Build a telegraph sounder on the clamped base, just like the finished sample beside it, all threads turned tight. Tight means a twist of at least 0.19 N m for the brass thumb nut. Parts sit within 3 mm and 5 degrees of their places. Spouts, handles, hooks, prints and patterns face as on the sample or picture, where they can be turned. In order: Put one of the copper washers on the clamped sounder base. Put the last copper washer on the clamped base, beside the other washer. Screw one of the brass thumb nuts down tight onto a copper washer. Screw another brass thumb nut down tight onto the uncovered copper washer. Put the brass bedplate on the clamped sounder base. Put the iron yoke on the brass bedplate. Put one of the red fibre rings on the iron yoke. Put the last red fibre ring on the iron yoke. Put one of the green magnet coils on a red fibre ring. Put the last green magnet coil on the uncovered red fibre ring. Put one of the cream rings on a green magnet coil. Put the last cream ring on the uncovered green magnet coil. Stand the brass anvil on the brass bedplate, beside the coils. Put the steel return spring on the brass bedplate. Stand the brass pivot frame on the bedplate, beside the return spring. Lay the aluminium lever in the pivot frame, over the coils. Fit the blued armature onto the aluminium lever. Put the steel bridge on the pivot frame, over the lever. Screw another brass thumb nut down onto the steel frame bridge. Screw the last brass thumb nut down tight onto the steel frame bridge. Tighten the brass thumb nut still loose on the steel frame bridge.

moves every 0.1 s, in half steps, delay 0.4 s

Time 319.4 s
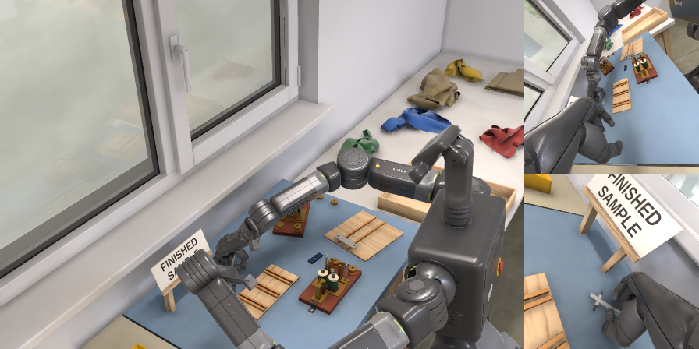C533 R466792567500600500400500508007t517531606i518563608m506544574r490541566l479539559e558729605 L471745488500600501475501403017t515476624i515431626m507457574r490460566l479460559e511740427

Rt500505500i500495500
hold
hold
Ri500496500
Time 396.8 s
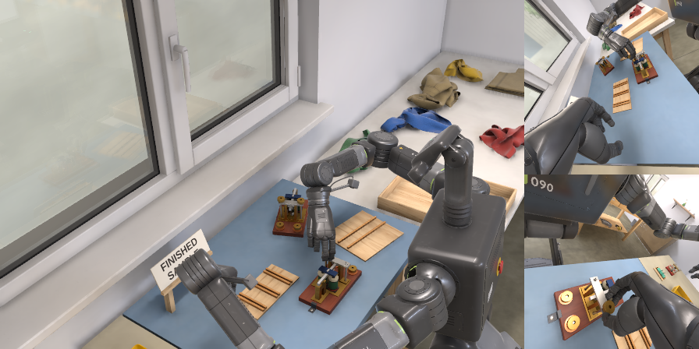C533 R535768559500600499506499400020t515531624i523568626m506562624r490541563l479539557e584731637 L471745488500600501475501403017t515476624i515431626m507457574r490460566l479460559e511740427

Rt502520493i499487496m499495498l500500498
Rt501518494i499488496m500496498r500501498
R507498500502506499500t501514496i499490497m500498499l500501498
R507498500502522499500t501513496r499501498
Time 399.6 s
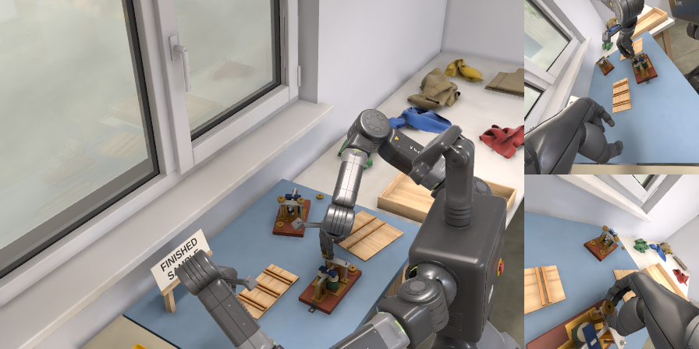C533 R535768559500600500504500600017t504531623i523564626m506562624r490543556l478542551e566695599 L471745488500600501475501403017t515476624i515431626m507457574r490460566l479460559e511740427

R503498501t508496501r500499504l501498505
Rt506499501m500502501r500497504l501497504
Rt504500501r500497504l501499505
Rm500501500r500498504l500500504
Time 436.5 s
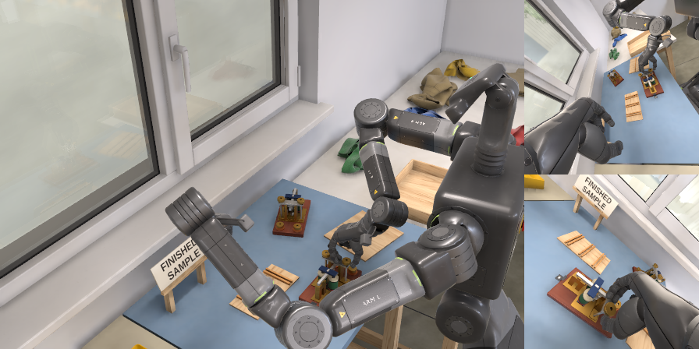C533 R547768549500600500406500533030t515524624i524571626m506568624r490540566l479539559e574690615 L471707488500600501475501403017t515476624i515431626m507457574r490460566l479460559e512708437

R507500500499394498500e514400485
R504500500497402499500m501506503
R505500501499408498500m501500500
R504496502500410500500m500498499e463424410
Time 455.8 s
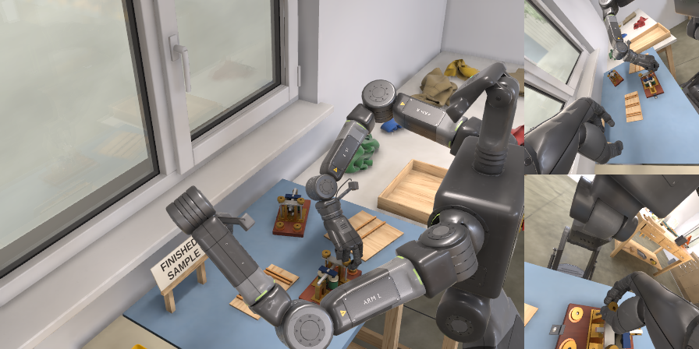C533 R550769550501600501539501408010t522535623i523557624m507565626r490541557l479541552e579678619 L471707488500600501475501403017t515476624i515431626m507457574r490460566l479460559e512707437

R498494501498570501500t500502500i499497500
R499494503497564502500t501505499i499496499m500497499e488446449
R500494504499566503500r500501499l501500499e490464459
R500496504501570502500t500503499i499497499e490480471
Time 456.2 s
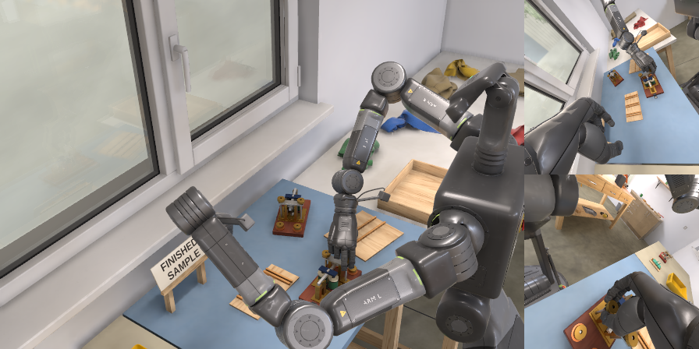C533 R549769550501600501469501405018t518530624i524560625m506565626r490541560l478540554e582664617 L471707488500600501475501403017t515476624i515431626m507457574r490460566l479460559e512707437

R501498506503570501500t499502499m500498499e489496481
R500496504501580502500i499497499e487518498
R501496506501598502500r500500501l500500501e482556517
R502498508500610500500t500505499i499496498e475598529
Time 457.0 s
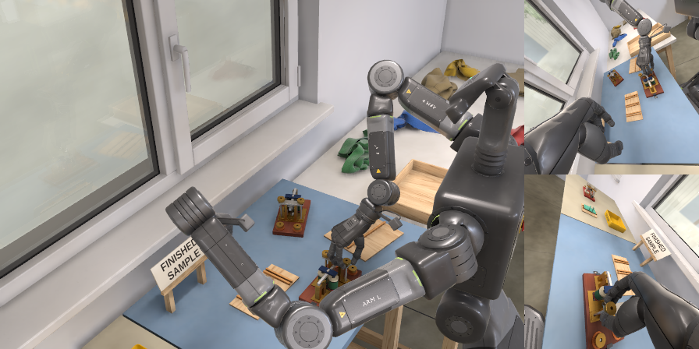C533 R548768548499600499401499487020t518528624i523559625m508568627r490542560l478540555e576667612 L471707488500600501475501403017t515476624i515431626m507457574r490460566l479460559e512707437

R515504526505618497500t500507498e463556434
R522504529505600497500t500501499i500501500m494487495l501500500e476544452
R528504532506570494500t499492502i501507502m494493497r500498503l500499501
R529506525504532495500t499485503i501513502m497504499r500496505l500499504
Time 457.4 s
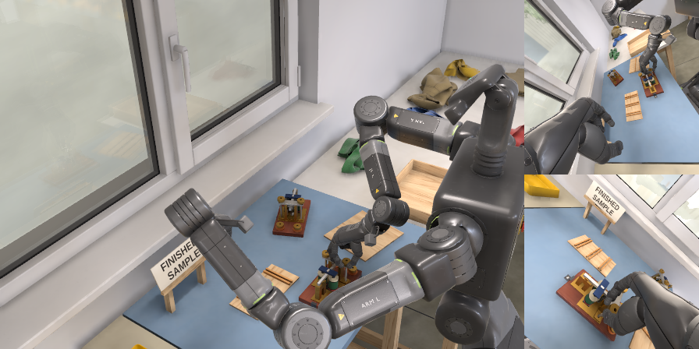C533 R546768546499600497421501561009t517538622i523554623m513570627r490543557l478541552e569692607 L470707487500600501476501403017t515476624i515431626m507457574r490460566l479460559e512708437

R518504508502496496500t491486503i501513502m499506500r500499505l501498507
R507502500502456499500t490493501i500511501m499507501r500500503
R498502497500418500500t494497500i500509500r500500502l501499503e515456533
R496504498500394500500t499500500i500508500m499501500r500500502l500500501
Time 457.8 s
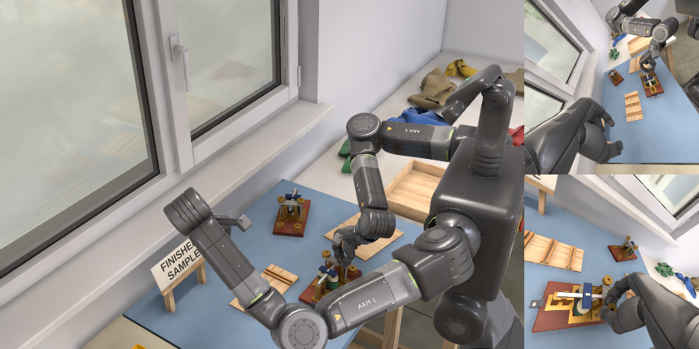C533 R548768550499600499459500591018t524529624i524561625m508563625r490540560l478541553e566698602 L471706490500600500475500403017t515476624i515431626m507457574r490460566l479460559e512707437

R499504498499386498500r500500502l500500501e548466576
R504502500499386498500i501504501r500500502e569500596
R501502495497386499500i501502502r500500502
R502504496497384499500e573458575
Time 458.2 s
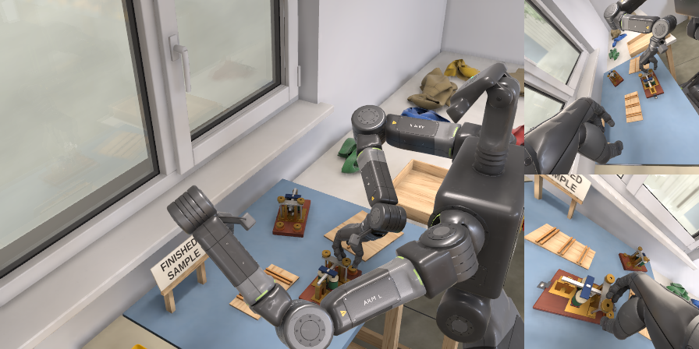C533 R549768550500600500421499561033t514523624i523571624m506570625r490540564l479539559e569691608 L471707488500600501475501403017t515476624i515431626m507457574r490460566l479460559e512708437

R504502495497382499500i500497500m501503502
R506500499497390499500i500496500m501505503e537418520
R504500500497400499500i500497499m501506503e504402475
R503500498497410499500m501507503
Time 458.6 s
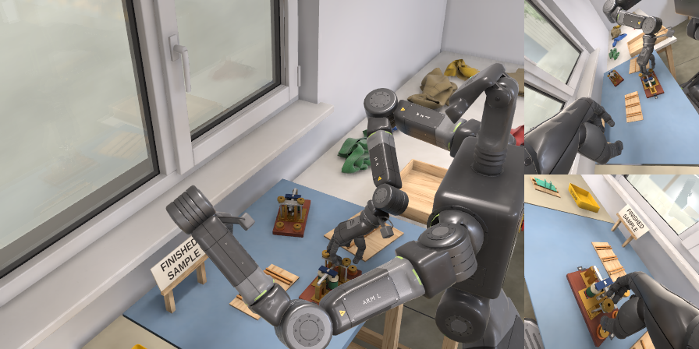C533 R548768550501600501401501485032t514524624i524574626m506566623r490540566l479539560e583686625 L471707489500600501475501403017t515476624i515431626m507457574r490460566l479460559e512708437

R504500500497428499500i500499500m501507503
R503496501498446501500m499500500
R504498502500454500500m499498499
R504498502500458500500e480474454
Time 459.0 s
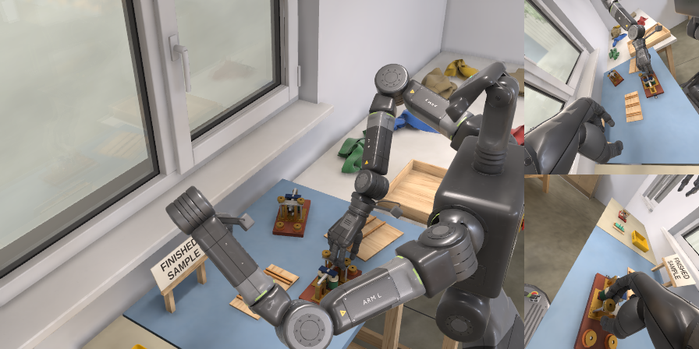C533 R549769550500600501437501423032t514524624i524570625m507571626r490540566l479539560e585667622 L471707488500600501475501403017t515476624i515431626m507457574r490460566l479460559e512707437

R503498501500452500500e484494472
R504498500499428498500m500499500e480508477
R504498500499404498500e471530482
R503500501500392500500e470550492
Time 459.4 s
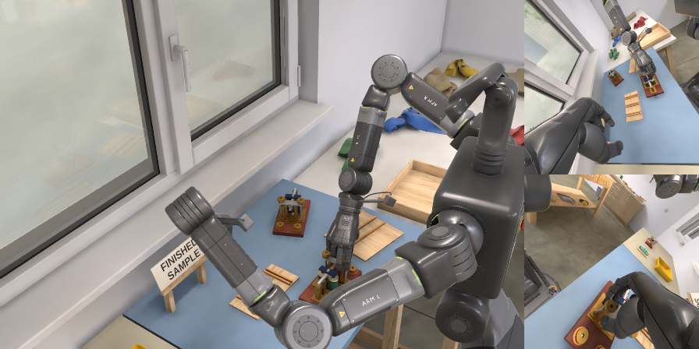C533 R548768550500600500468500405032t514524624i524570626m506571626r490540566l479539560e580657610 L471707488500600501475501403017t515476624i515431626m507457574r490460566l479460559e512707437

R504500502500388500500e467574499
R505500504500388500500e467582496
R504498502500392500500t499501500i500496500m500497500e469586491
R500498500501418502500i500494500m500495500e477568488
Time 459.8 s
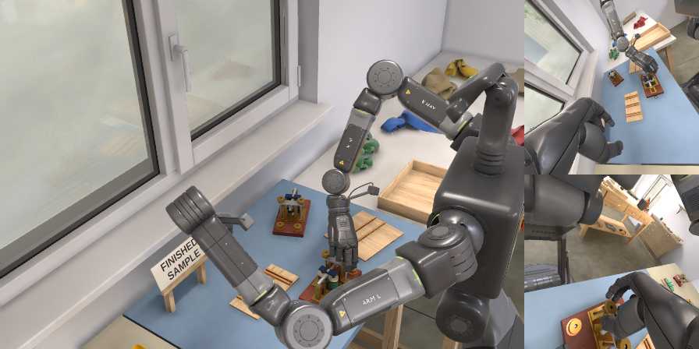C533 R549768550500600499530500405031t514524624i524570626m506570625r490540566l479539560e575663607 L471707488500600501475501403017t515476624i515431626m507457574r490460566l479460559e512707437

R498498497501452502500i500494500m500495500e485546490
R499500494498490501500t492503499i500498499m500498499e497534507
R499498491498522501500t492512497i499495498m500495497r500500498l500500498e514530531
R500498493498562501500t493522493i498490496m500490495r500500497l500500497e537530562
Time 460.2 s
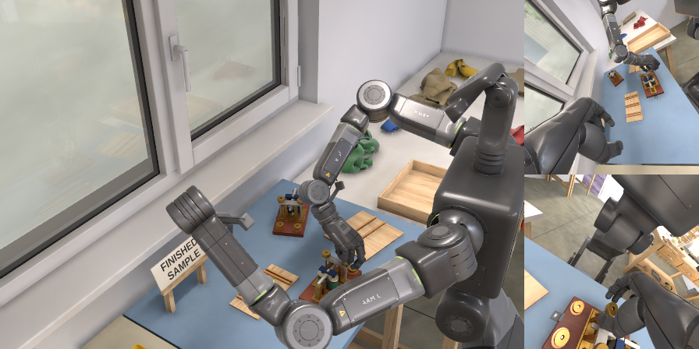C533 R549768551500600501587500452025t524526624i524565626m506566626r490540566l479539560e570678607 L471707489500600501475501403017t515476624i515431626m507457574r490460566l479460559e512708437

R501498495498592501500t495528490i498487496m499486494r500500497
R501498497497610502500t496520492m499487495r500500497l501501497
R500494496498614504500t496515494i499491497r500500497
R498494497499614503500t496512495i499492497r500500497l501501498
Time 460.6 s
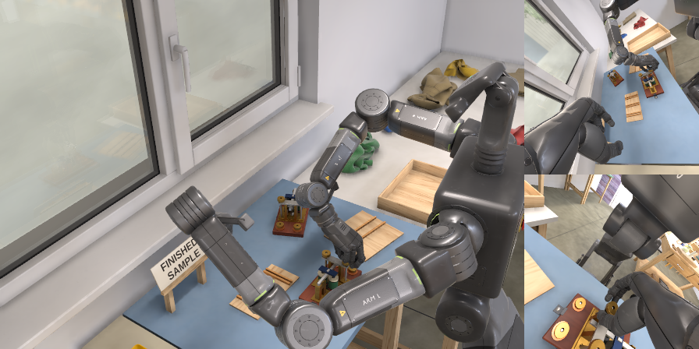C533 R549769551501600502572501431011t522536622i523559624m506565624r490540564l479539557e573685613 L471707488500600501475501403017t515476624i515431626m507457574r490460566l479460559e512708437

R496494498498610501500t495510497i499493498m500489497r500500497l500500498
R496496500497582502500t495507497i499495498m500491497l500500498
R495494503498550504500t495505498i499497499m500492497r500501497l500500498
R495496503499534503500t495503499i500498500m500494498l500501498
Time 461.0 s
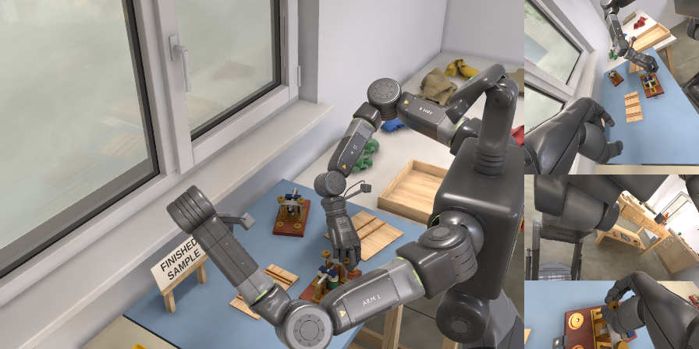C533 R550769550501600502511502401009t522538622i523558624m506565624r490540561l479540555e583678624 L471706488500600501475501403017t515476624i515431626m507457574r490460566l479460559e512708437

R496496505498530501500t496503500i500499500
R496496505498530501500r499501499
R496496505499530503500t497503499l500501499
R496496505499530503500t497502499i499499500m500495498r499501499
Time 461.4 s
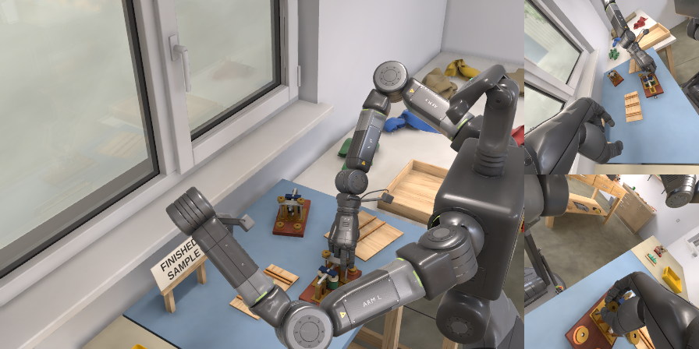C533 R550769549501600501469501405012t522535622i523559624m506565625r491541557l479541552e583665619 L471707488500600501475501403017t515476624i515431626m507457574r490460566l479460559e512708437

R496496505499530503500t497500500i499500500r500502499e492478479
R496496505498550501500t497501500e493486484
R495498508498582501500t498504499i500498499m499494498r500501500e488490477
R498500508501602502500t498507498m499495499e484512484
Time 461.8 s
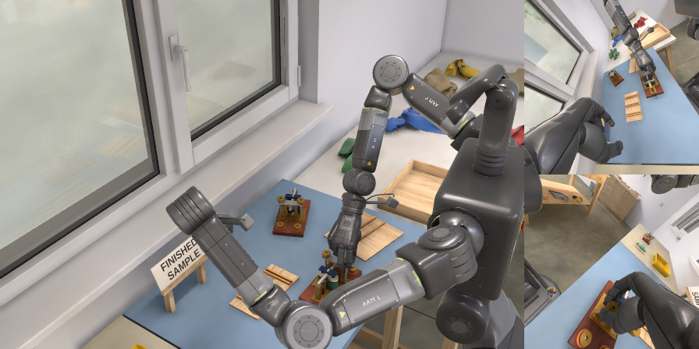C533 R549769549501600500451500413013t521534623i523559625m507565625r490542556l478542551e581658611 L471707488500600501475501403017t515476624i515431626m507457574r490460566l479460559e512708437

R499498510503612501500t498507498i500498500e479548508
R502498511504614500500e473592525
R504500514503616498500t498506499i500499500e470630527
R505502516503616498500t495504499e467652510
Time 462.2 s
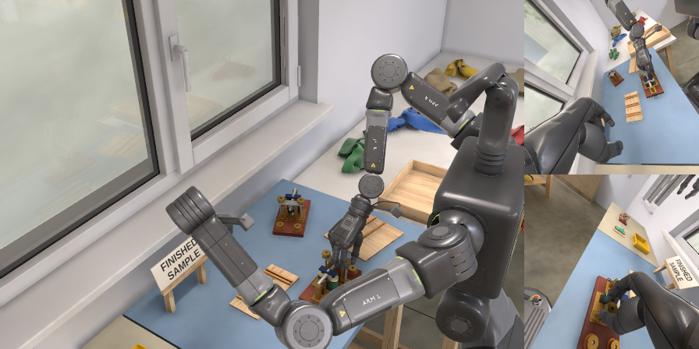C533 R549768548500600498415499447014t522532624i523559624m506563625r490543556l478542551e579657608 L471707488500600501475501403017t515476624i515431626m507457574r490460566l479460559e512708437

R508502521505618497500t494498501i501505501m498495498r500497507l501497506e462634476
R513504525504618495500t494495501m498493497e462594448
R516504528506618494500t497496501m496492497e464556440
R521504532506602494500t500493500i500507500m495496497r500500502l500500502e475540450
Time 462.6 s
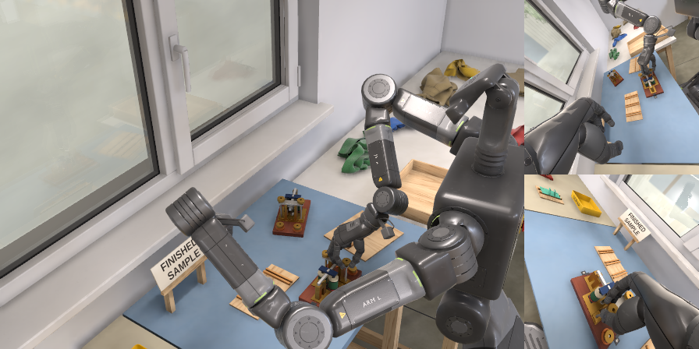C533 R547768547499600497403499524013t519534623i523558624m509568627r490543556l478542551e573681612 L471707488500600501476501403017t515476624i515431626m507457574r490460566l479460559e512707437

R528504532508572493500t501493500i500508500m493499497r500500502l500500502e486534469
R531506528506542494500t501495500r500500502
R514502508i500505501m497502500r500500502l500500502
Ri500505501m500503501r500500502
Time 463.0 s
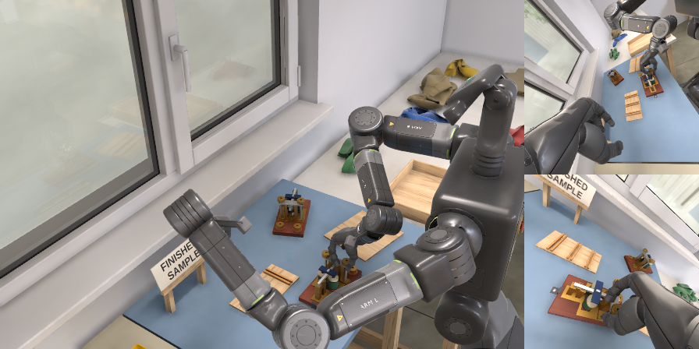C533 R545768546497600497447501585020t514529624i524563625m511566625r490540563l479539557e566695602 L470707487500600501476501403017t515476624i515431626m507457574r490460566l479460559e512707437

hold
Ri500505501m501502501
hold
hold
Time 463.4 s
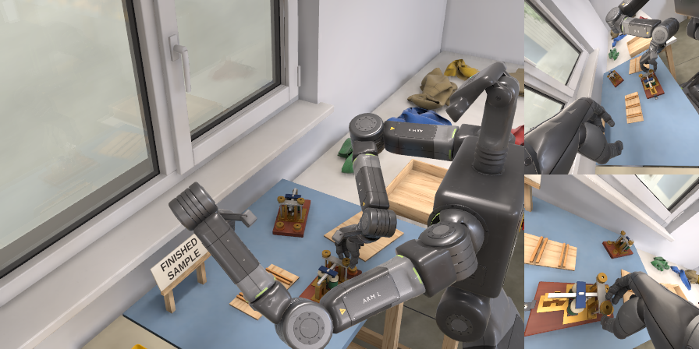C533 R549768551499600499463500593029t514524624i523568625m505568624r490540566l478539559e566698601 L472706490500600500475500403017t515476624i515431626m507457574r490460566l479460559e512707437

hold
Ri501503501
Ri501503501
hold
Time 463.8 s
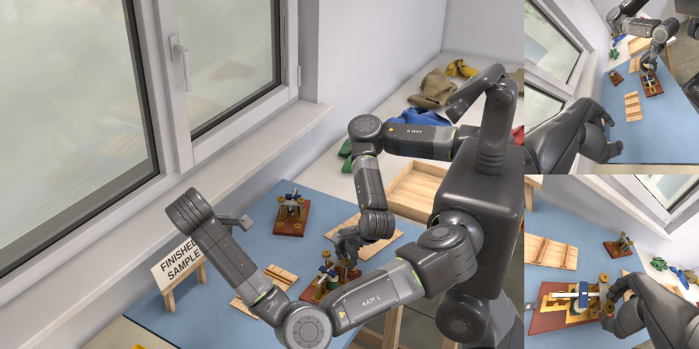C533 R548768550499600500463500593031t514524624i523570625m506570625r490540566l478539559e565698600 L471707488500600501475501403017t515476624i515431626m507457574r490460566l479460559e512707437

R504504502501488497500
R504504502501464497500i501503501
R505504504499434498500
R505504504499406498500i502502501e522448541
R507504503499388498500e538450564 Le499502503
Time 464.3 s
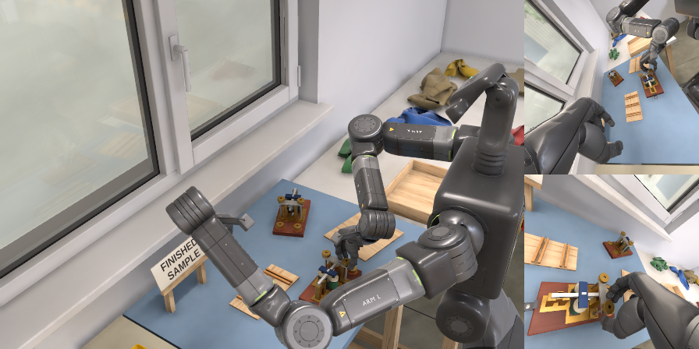C533 R548768550499600500461500592031t514524624i523570625m506570625r490540566l478539559e565698600 L471707488500600501475501403017t515476624i515431626m507457574r490460566l479460559e512707437

R508504502501382497500e561490592
R508506502501382497500i501501500
R507504503500384500500i500500499
R507502503500384500500i499498499
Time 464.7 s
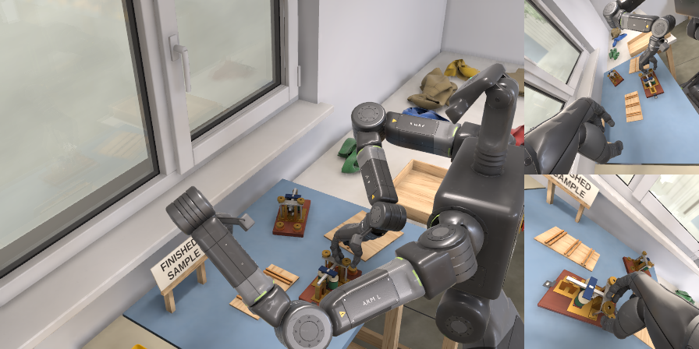C533 R548768550499600500416500554032t515524624i524571626m506570625r490540566l478539559e570689609 L471707488500600501475501403017t515476624i515431626m507457574r490460566l479460559e512708437

R507502500499388498500m501504502e549428536
R507502500499394498500m501505502e517404490
R507500500499400498500m501506503
R505500501499404498500
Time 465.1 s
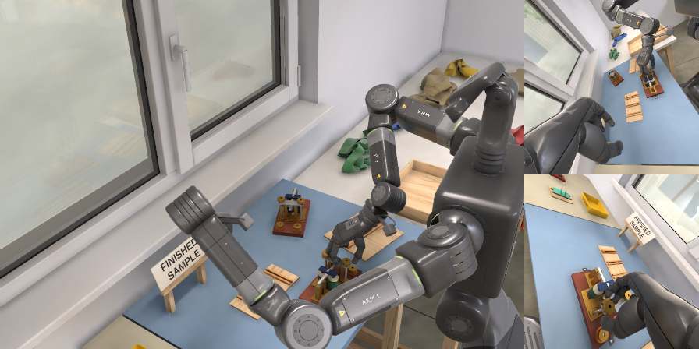C533 R548768550500600500403500474030t515524624i524571625m506567624r490540566l478539559e584684626 L471707489500600501475501403017t515476624i515431626m507457574r490460566l479460559e512708437

R504496502498418501500m499500500
R504496502498430501500m500498499e469452432
R507498503499438498500m500498499e476482456
R505498504501436497500e477500469
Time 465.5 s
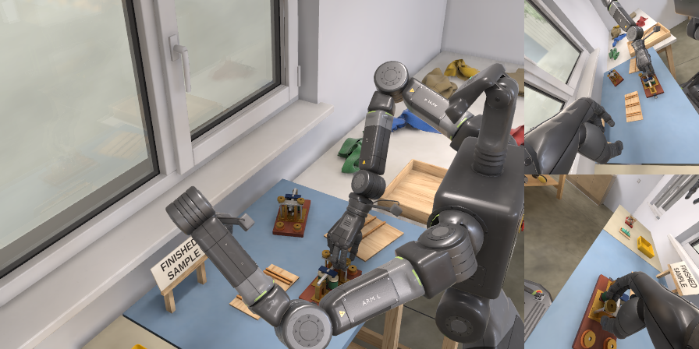C533 R548769550500600500452500412032t515524624i524570625m507572626r490540566l478539559e583663618 L471707488500600501475501403017t515476624i515431626m507457574r490460566l479460559e512708437

R505500501500418500500e476520479
R504498500500398500500e471544490
R504500500502388499500e467566496
R504498502502388499500t500503500i500497500m500497500e467578496
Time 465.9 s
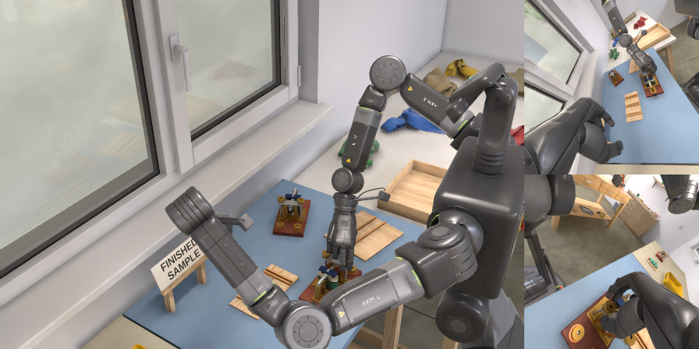C533 R549769550500600500491500400031t515524624i524570625m506570625r490540566l478539559e578658608 L471707488500600501475501403017t515476624i515431626m507457574r490460566l479460559e512708437

R502500503500406500500t499501500i500495500m500495500e472578496
R500498500500434500500i500495500m500495500e481566500
R500498496498486501500t495501500i500499500m499500500e501558525
R500500496498536501500t494508498i499497499m500497499r500500499l500500499e525534550
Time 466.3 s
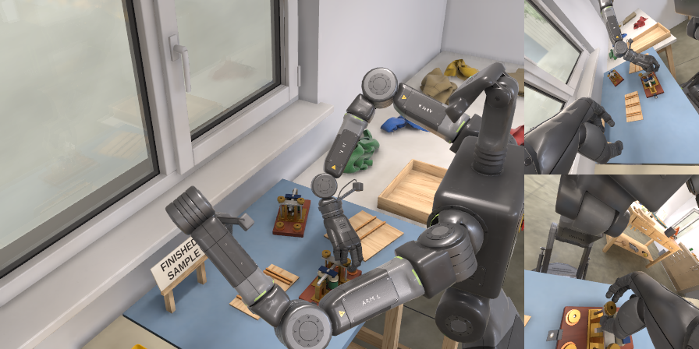C533 R549768550500600500563500422031t519523625i524569625m506569625r490540566l478539559e572669606 L471707488500600501475501403017t515476624i515431626m507457574r490460566l479460559e512708437

R501498497498578501500t494519495i499493498m500492497r500500497l501500497
R502498496498602501500t497528490i498488496m500487494
R502496496499612503500t499525490i498489496m499486494r500500497l501501497
R501496497498618501500t499519493i499490497r500500497
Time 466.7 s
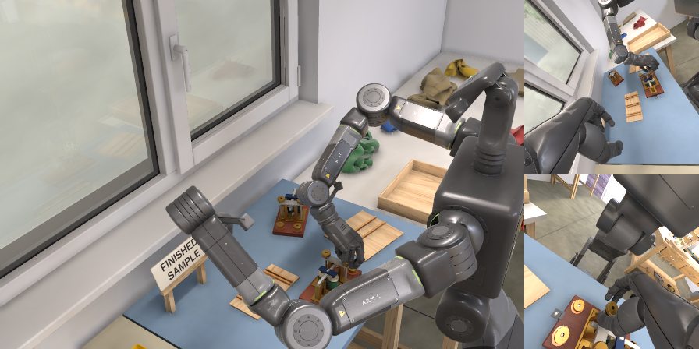C533 R549769551500600501574500432024t521526624i524565625m506567625r490540566l478539559e573680612 L471707488500600501475501403017t515476624i515431626m507457574r490460566l479460559e512708437

R500494496498616501500i499491497m499486495r500500497l500500498
R498494497498612501500t498516494i499492498r500500497l500500498
R497494499499592503500t498515495i499494498m500489496l500500498
R497494502499568503500t497512496i499495499m500491497r500501497l500501498e489448451
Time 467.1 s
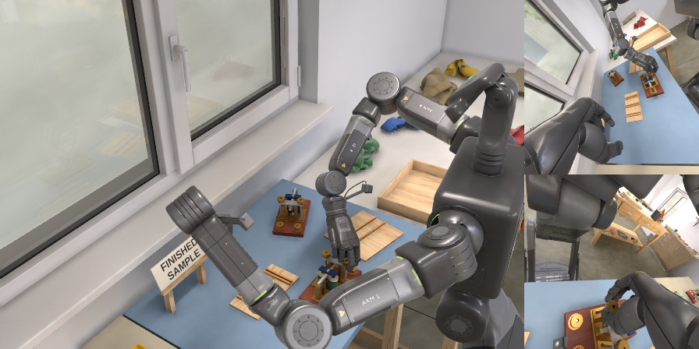C533 R549769550501600501506501400013t519535623i523561624m506565625r490540562l479540556e582672621 L471707489500600501475501403017t515476624i515431626m507457574r490460566l479460559e512708437

R498494504499556503500t497510497i499497499m500492497l500501498e492474470
R499496505501554502500t497509497i499499499m500494497r500501498e492486479
R497496507501566502500t497507498i500499500m500495498l500501499e490498483
R496496505501590502500t497505499i500499500r499501499l500501499e485526498
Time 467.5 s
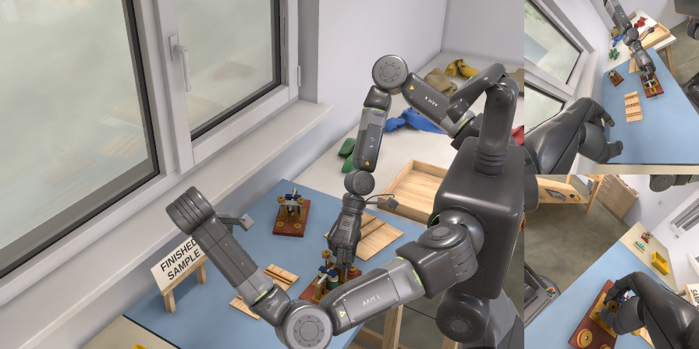C533 R549769549501600500444500417014t519533623i523560624m506564625r490540559l479540553e581657611 L471707488500600501475501403017t515476624i515431626m507457574r490460566l479460559e512708437

R497496507501610502500t498508498i499498500m499494498e477564516
R502498508503618501500t498510497m499496499r500501499e469608526
R504500511503618498500t498509497i500499499m499493497r500501499e465640516
R505502516502618496500t499507498m498491497e460626484
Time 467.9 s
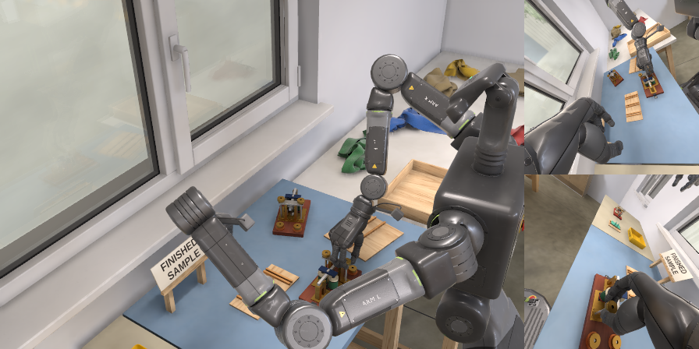C533 R549768549500600499412499453017t519531624i524561625m507564625r490541557l478542551e579658608 L471707488500600501475501403017t515476624i515431626m507457574r490460566l479460559e512708437

R507504519502620496500t499507498i500499500m497488496e455594455
R510504524505622497500t500509498i500497500m495486496e459572438
R517504529506610494500t500505499i500499500m496488496r500500501l500500501e471560447
R525504530506588494500t500496501i500504501m494495497r500500503l501498502e485566467
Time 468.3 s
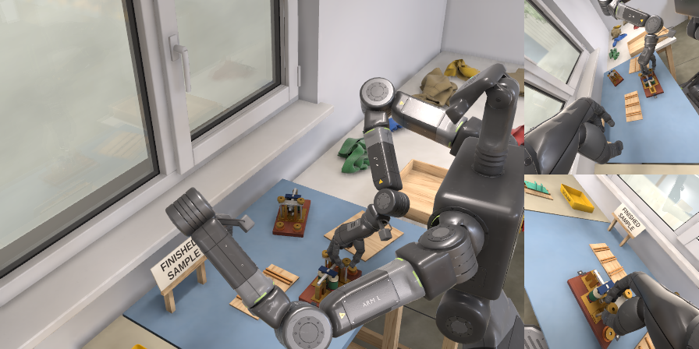C533 R547768547499600497405500532017t516533623i523559624m511570627r490543556l478542551e571682610 L471707487500600501476501403017t515476624i515431626m507457574r490460566l479460559e512708437

R532504530507560491500t499486502i501510501m494502498r500498508l501499504e496566486
R525504515501528495500t496485502i501511501m498507500r500499506l500498504
R515502505502510496500t491489501m499506501r500499503l500499503
Rt493496500i500505501m500503501r500500502
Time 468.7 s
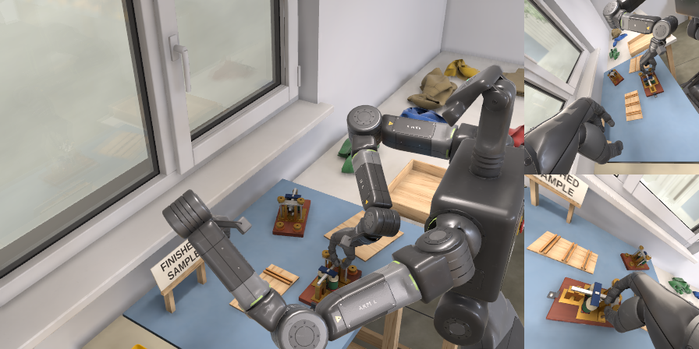C533 R546768548498600499452500588007t519539622i523559624m509563625r490542557l478541552e566695602 L470707488500600501476501403017t515476624i515431626m507457574r490460566l479460559e511708438

Rt497499500i500504501r500500502l500500502
R501502497t500501500r500500502
Rm500499500r500500502l500500502
Rt502502500r500499501
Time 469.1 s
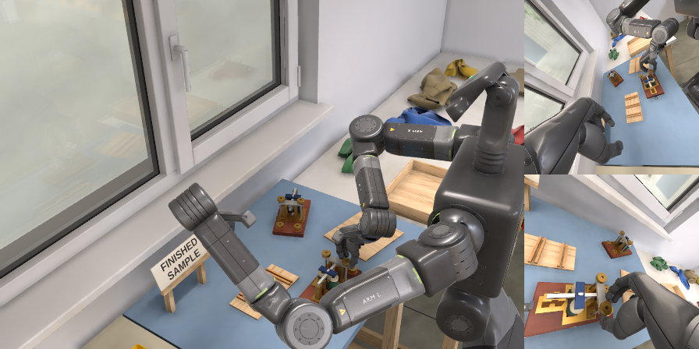C533 R549768551499600500464500593033t514522624i523569625m506570626r490541564l478540556e566700601 L472707489500600501475501403017t515476624i515431626m507457574r490460566l479460559e512708438

Rt501501500l501500501
Rl501500501
hold
R504504500499492498500
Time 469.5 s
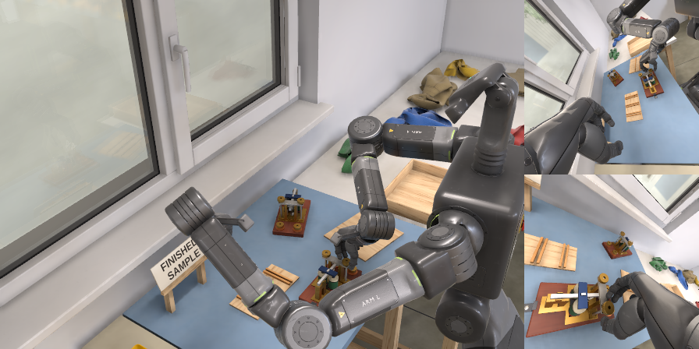C533 R548768550499600500464499593032t515523624i524570625m507570626r490540566l478539558e566700601 L471707488500600501475501403017t515476624i515431626m507457574r490460566l479460559e512708437

R503504498499478498500
R503504498499466498500
R503504498499464498500
R503506498498446497500i501500500
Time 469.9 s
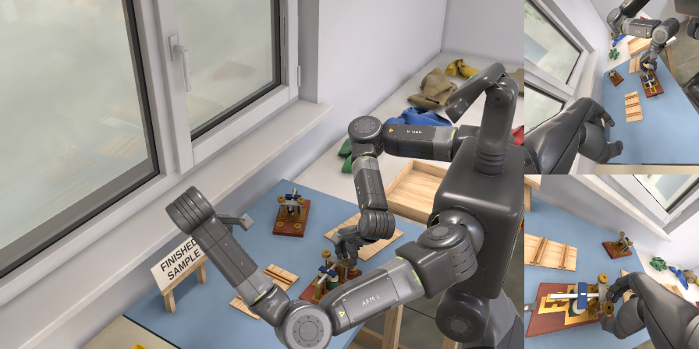C533 R548768550499600500462499593032t515524624i523571625m507570626r490540566l479539559e566699601 L471707488500600501475501403017t515476624i515431626m507457574r490460566l479460559e512708437

R503506498498416497500e521456543
R504506500498394497500i501499501e538456564
R505504497498384497500i501499501e562490593
R502506492498382497500m501503500
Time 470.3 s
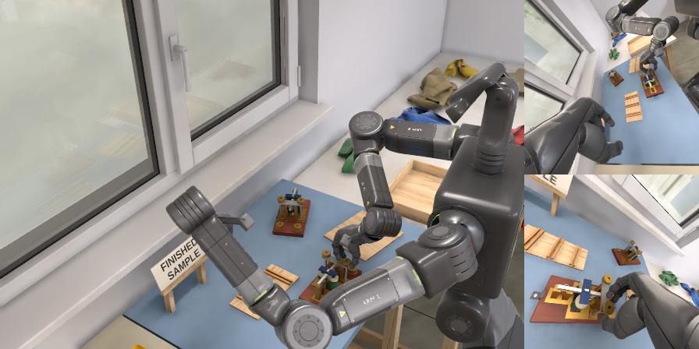C533 R548768550499600500438499579032t515524624i523571625m507570626r490540566l479539559e567696604 L471707488500600501475501403017t515476624i515431626m507457574r490460566l479460559e512708437

R505506497499382498500
R506504499499386498500
R507502500499388498500m501505502e548432534
R506502499497394499500m501506503e515404491
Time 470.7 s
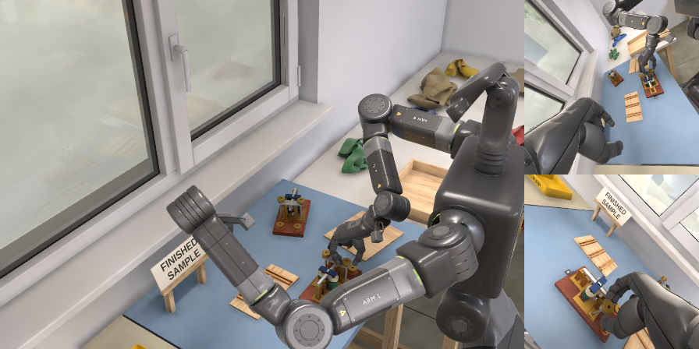C533 R548768550500600501400500503030t515524624i524570626m506567623r490540566l479539559e578690620 L471707489500600501475501403017t515476624i515431626m507457574r490460566l479460559e512708437

R506502499497400499500i499500499m501507503
R506500499497406499500m501506503
R503496501497416499500m500499500
R501494502498426501500e467448424
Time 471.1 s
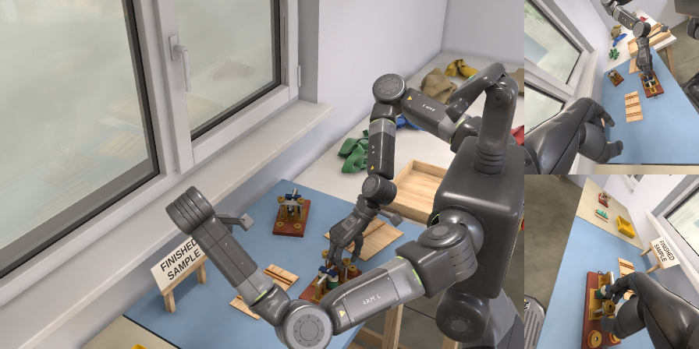C533 R548769550500600501421501439030t515524624i524570626m506566623r490540566l479539559e586675626 L471707489500600501475501403017t515476624i515431626m507457574r490460566l479460559e512708437

R504496502500434500500e476486456
R508500505501440497500t500504500i500497500m500495499e481504476
R507500503501452497500t500505500i500496500m500494500e484510484
R503498501500474500500
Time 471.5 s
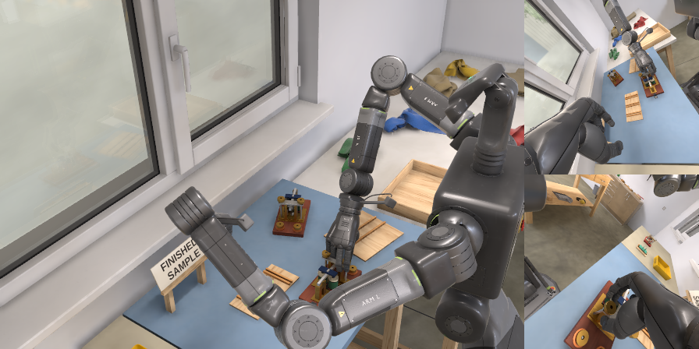C533 R548769549499600500471500404032t515524624i523570625m507571626r490540566l479539559e580657609 L471707488500600501475501403017t515476624i515431626m507457574r490460566l479460559e512708437

R503498501500508500500t500504500i500496500m500496500
R503498498498544501500t500501499i501500500m500498499
R504498500498582501500t501513496i500495498m499493497r500501498l500500499
R503498501500606500500t502520494i499493498m499491496r500500497l500500497
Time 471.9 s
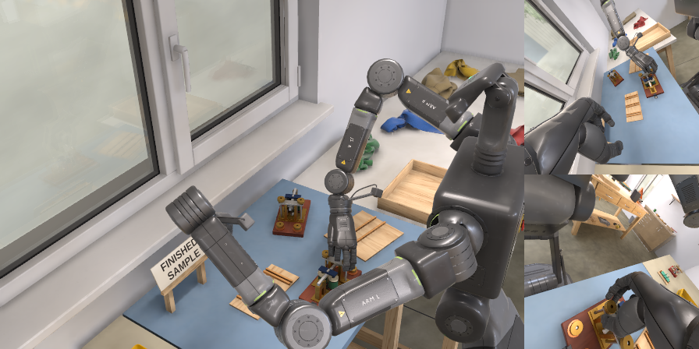C533 R548769550500600500504500400023t515528624i523566625m507565626r490540566l479539559e577659606 L471707489500600501475501403017t515476624i515431626m507457574r490460566l479460559e512708437

R504498500500614500500t504521493i499492498m499491497r500500497
R504498500500614500500t504522493m500491496r500500497l501501498e513564550
R504496500500616500500t505522492i499492497m500490496r500500497l501501498
R503498501501618502500t505519494i498493498m499490496r500500497l501501498e467574496
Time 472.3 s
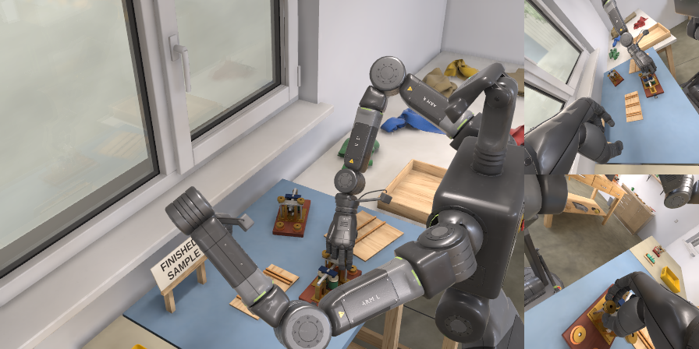C533 R548769550501600500454500411018t513530624i524563624m506563624r490540564l479540558e582660614 L471707489500600501475501403017t515476624i515431626m507457574r490460566l479460559e512708437

R500500504503618501500t507517495i499496499m498489496r500500497l500500498e445566458
R500500507503618501500t507515495i499497499r500501497l500500498e441578447
R499502514502620499500t502513496m497488496l500500498e451602452
R503502521503618498500t499508497i500499500m497486495r500501498l500501498e456594442
